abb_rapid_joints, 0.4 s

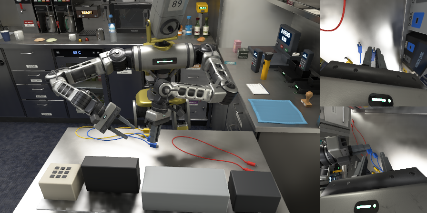R joints 59 71 -58 109 -61 57 -172, 442 -194 112, 21 76 -61, 38 -64 -67, 37. L joints 75 4 -73 90 62 -90 129, 451 -96 70, 25 -22 -94, 71 -62 34, 12. Torso joints 390. Base. Camera 1204 -165 676, -85 11 -52, 13 99 -1
T_ROB_R: MoveAbsJ [59.0,71.5,-57.8,109.2,-61.0,56.8,-172.1], vmax, fine, tool0;
T_ROB_R: g_MoveTo 37.0;
T_ROB_L: MoveAbsJ [75.4,4.0,-72.8,90.1,62.4,-90.3,128.5], vmax, fine, tool0;
T_ROB_L: g_MoveTo 11.7;
Set_torso [390.0];
Set_base [0.0,0.0,0.0];

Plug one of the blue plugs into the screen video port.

T_ROB_R: MoveAbsJ [38.5,55.8,-33.3,103.0,-64.7,70.0,-172.5], vmax, fine, tool0;
T_ROB_L: MoveAbsJ [71.7,11.9,-72.5,101.6,56.4,-81.0,125.5], vmax, fine, tool0;
T_ROB_L: g_MoveTo 0.1;
Set_base [-0.1,0.1,0.0];
